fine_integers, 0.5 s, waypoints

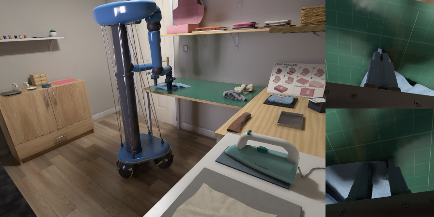R 403 -89 813, 2 0 -100, -100 0 -2, 30. L 421 134 832, 0 0 -100, 100 0 0, 2. Base. Camera -1194 -1401 1380, 70 62 -36, 65 -76 -6
40304,-8933,81332,-22152,22082,-228,2979,42131,13414,83185,-22182,-22222,47,187,0,0,0

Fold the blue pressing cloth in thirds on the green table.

40316,-8934,81201,-22146,22079,-238,1419,42163,13409,83168,-22176,-22216,58,156,11,6,0
